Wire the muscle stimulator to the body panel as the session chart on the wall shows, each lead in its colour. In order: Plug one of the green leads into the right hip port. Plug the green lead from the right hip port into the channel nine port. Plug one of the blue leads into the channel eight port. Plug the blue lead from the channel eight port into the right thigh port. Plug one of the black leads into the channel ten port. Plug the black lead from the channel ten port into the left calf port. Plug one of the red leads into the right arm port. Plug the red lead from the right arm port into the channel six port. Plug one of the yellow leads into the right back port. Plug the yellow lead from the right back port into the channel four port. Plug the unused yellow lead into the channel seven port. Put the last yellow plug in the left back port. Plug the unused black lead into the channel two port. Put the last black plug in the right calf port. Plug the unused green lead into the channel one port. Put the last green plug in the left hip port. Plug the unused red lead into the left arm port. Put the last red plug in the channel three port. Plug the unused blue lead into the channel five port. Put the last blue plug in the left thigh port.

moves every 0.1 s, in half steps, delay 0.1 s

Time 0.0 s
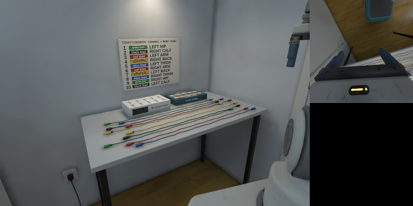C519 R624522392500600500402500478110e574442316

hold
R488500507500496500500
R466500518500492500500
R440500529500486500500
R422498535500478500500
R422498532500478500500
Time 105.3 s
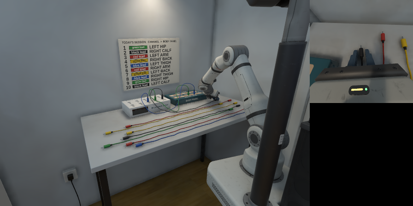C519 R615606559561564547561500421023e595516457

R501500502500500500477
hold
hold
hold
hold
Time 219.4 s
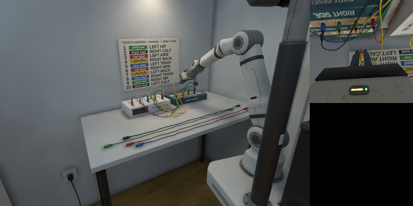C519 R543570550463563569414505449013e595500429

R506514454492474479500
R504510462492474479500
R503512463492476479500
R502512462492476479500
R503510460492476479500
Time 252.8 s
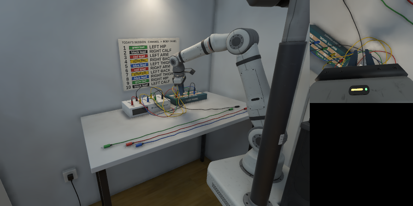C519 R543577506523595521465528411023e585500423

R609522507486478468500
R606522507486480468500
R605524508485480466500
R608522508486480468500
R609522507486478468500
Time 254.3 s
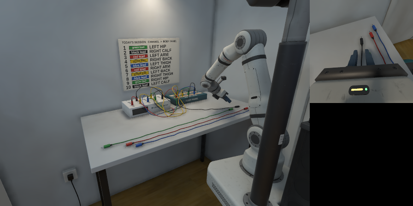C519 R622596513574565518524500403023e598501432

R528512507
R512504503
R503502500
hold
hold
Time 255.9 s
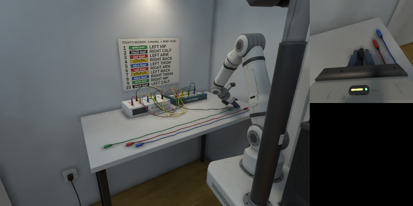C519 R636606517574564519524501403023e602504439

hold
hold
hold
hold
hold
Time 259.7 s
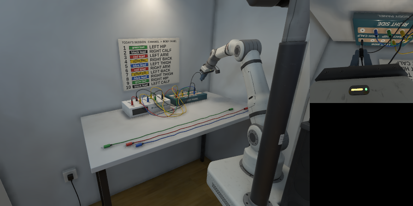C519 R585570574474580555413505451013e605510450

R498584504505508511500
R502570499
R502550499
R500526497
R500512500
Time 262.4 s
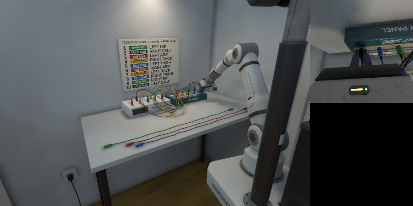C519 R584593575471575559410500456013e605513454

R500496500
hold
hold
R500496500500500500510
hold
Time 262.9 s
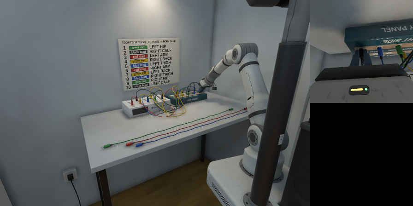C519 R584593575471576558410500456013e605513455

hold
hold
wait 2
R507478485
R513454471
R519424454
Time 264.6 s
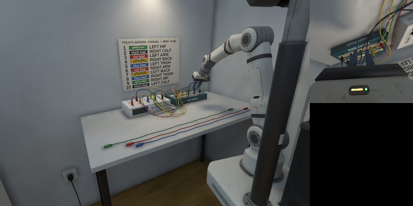C519 R559577531474589538404479483023e599498423

R417512410468520511500
R417512410468520511500
R415514411468522511500
R414512409468522511500
R416512408468522511500
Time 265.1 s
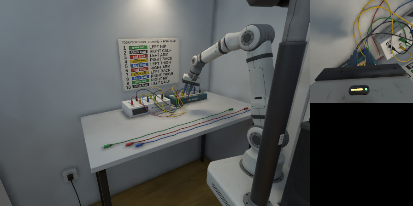C519 R541580511472594521405471506023e595497418

R416512408468520511500
R414512409468520511500
R414512409467522512500
R414512409468522514500
R416512408469522512500
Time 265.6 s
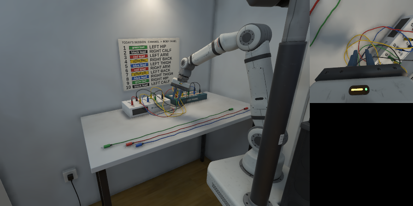C519 R518583486465594499412468535023e591497416

R414512409469522512500
R414512409468522511500
R415512411468522511500
R414512409469522512500
R414512409469522512500
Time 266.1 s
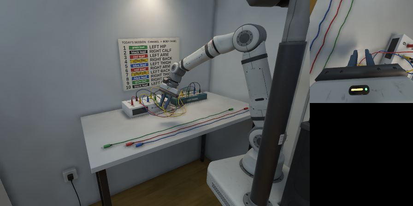C519 R499586465457589485422472556023e585497414

R415512411468522514500
R415510411468522514500
R415512411469522512500
R415512411469522512500
R414512412469522512500
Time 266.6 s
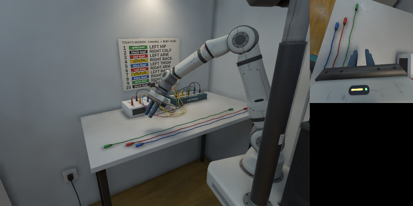C519 R478589442445579472437483576023e578499413

R415512414471520511500
R415514414474518509500
R414516416477516509500
R415522424483512507500
R417526434489508505500
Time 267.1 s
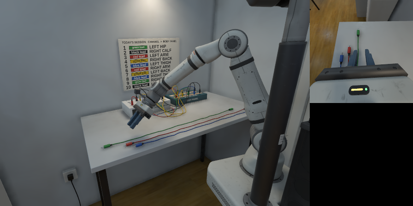C519 R457593420435567465451498587023e566503410

R432524451495506504500
R450518469
R473512487
R486506495498500501500
hold
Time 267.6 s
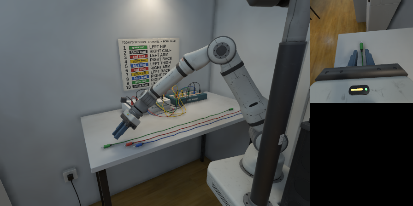C519 R444598410433565465453500589023e558507409

hold
hold
R484512492
R467524482
R459536478
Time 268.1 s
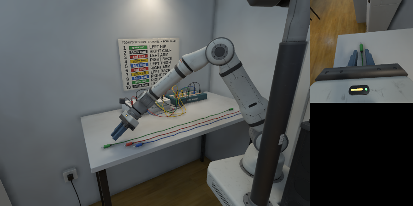C519 R441600408432564464453500588023e555509409

R464534482
R475528486
R483522490
R491510494
R496504498
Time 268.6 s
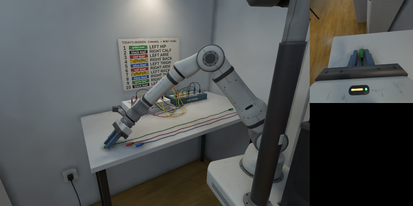C519 R435606405432564464453500588023e548513409

hold
R500502500500498500477
hold
hold
hold
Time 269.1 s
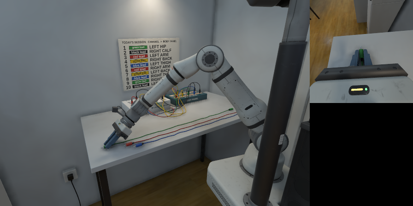C519 R435606405433564464453500588013e548513409

hold
hold
R498480514
R495458531504498499500
R493432552512492496500
R496422565520486493500
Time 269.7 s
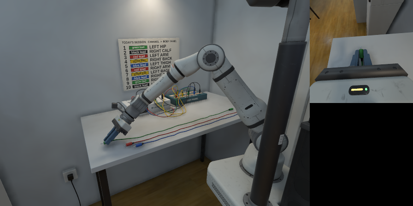C519 R434597412435567465450496586013e550512410

R499424570526480491500
R504432566530478490500
R506442565533478491500
R507444567533478491500
R510446567532476489500
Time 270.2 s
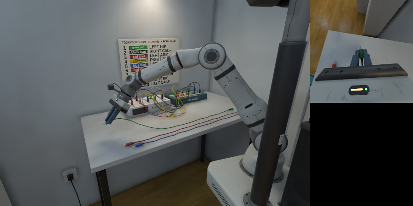C519 R435582428445579472435481574013e552512414

R510450565532476489500
R511452566532478489500
R511456566533478491500
R511458569533476491500
R511460569532476489500
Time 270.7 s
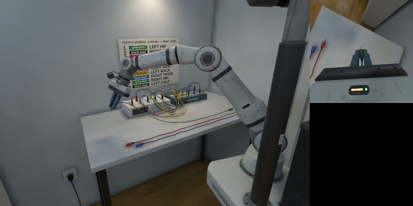C519 R438570444457589486420470552013e549515418

R510466572532478489500
R509470573532478489500
R510474575533476491500
R510478575533476491500
R510484575532478489500
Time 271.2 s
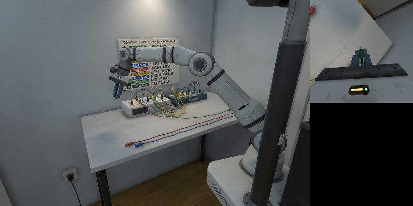C519 R440563463466594504409466525013e544521423

R507486574532478489500
R507492574532476489500
R508492576533476491500
R508494576533478491500
R508496576533478491500
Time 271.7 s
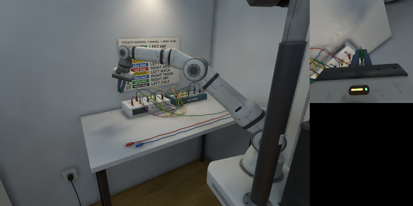C519 R442561484472593526404472495013e540527428

R507498574533478491500
R509496573533476491500
R509498573532476489500
R509498573532478489500
R509500573533478491500
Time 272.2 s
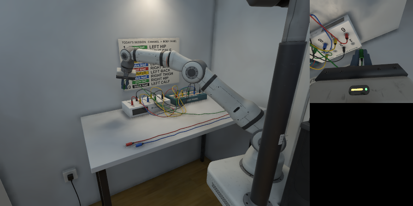C519 R444560501473586543405484472013e540529432

R509506573533478491500
R510532567531478492500
R506566555527482493500
R504588532516488495500
R503590510508494497500
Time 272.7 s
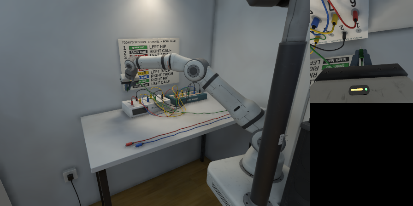C519 R446571516470576557411499454013e543527434

R503572500
R500550497
R500526500
R500514500
hold
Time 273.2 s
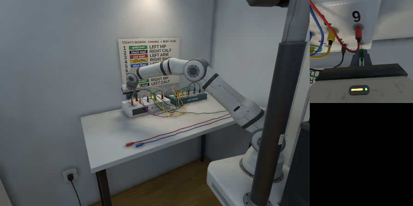C519 R446583516470576558411500454013e543528434

hold
hold
hold
hold
R500506497
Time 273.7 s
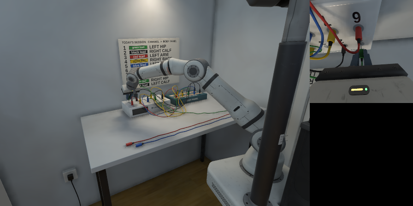C519 R446583516470576558411500454013e543528434

R500510497
R500512497
R500512500
R500512500
R500510500
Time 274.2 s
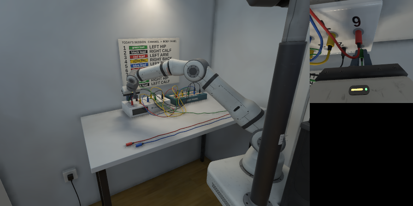C519 R446586515470576558411500454013e543528434

hold
hold
hold
hold
R500516500
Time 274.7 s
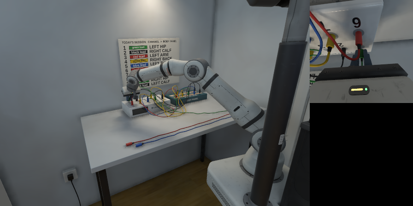C519 R446586515470575558411500454013e543528434

R500526500
R500534500
R500534500
R500534500
R500524500
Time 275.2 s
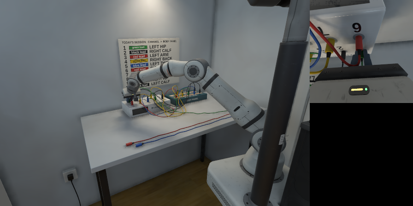C519 R446588515469574559411500454013e542528434

R500516500
R500506500
R500502500
R500496500
hold
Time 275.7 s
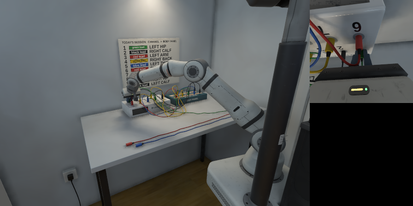C519 R446588516470576558411500454013e542528434

R502496499500500500500
hold
hold
R502496499500500500510
hold
hold
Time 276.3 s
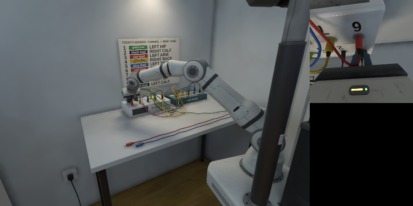C519 R446588516469576558411500454018e542528434

hold
hold
hold
hold
R505480486
R513454473
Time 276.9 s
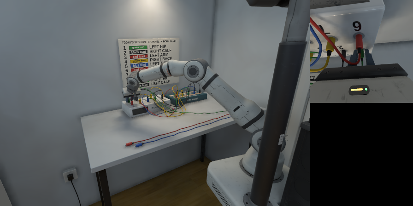C519 R446588515470576558411500454023e543527434

R519422461499498498500
R526408461498496494500
R546412464496492488500
R571426468491488481500
R592458477488484474500
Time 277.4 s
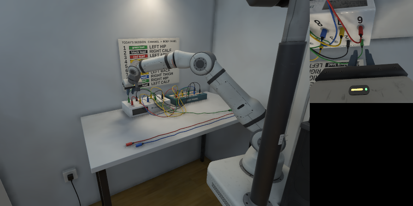C519 R454569507472578556413504450023e552516427

R600486484486480471500
R605510491486478468500
R606518492486478468500
R604522493486478468500
R604522493486480468500
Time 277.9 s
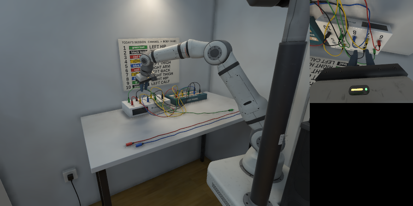C519 R479567503484589543427518435023e565507425

R604522493485480466500
R603522492485480466500
R601522493486478468500
R604522493486478468500
R604522493486480468500
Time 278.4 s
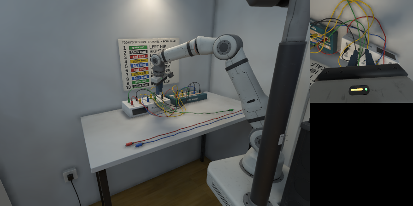C519 R505573502503595531447528420023e574503423

R604522493486480468500
R604522493486480468500
R603520492486478468500
R601520493485478466500
R601520493486478468500
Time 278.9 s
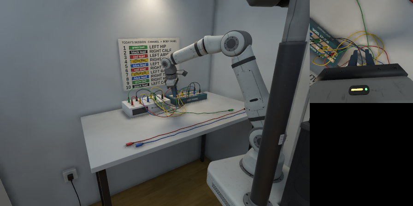C519 R531578500524594523471529409023e580501422

R602522495488480467500
R604522493488480467500
R603522492486480468500
R603520492486478468500
R603520492486478468500
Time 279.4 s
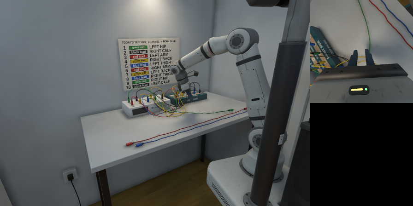C519 R557584499546587518496523403023e586499421

R602520495488478467500
R602520495486480468500
R602522495486480468500
R605524495488480469500
R608526498489480471500
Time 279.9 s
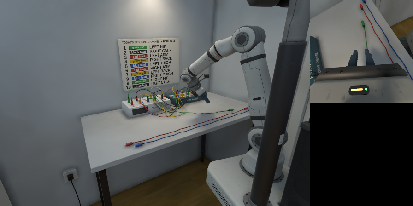C519 R585590497566572520521508402023e590498420

R607530501492484476500
R599532507495488484500
R578528508497494492500
R553520508
R528512507
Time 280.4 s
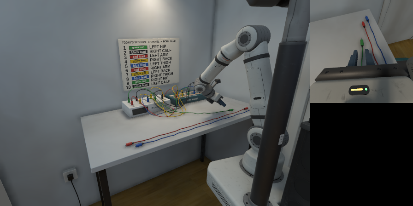C519 R607597498573565522530500404023e594498422

R512506503502500499500
hold
hold
hold
R519510506
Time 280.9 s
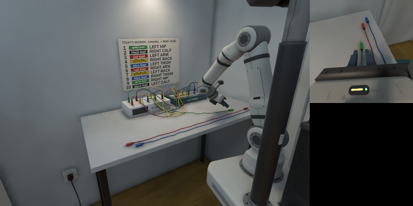C519 R609598499573564523530500405023e595498422

R538522512500498500500
R547532513
R540534511500498500500
R530530508
R521524505
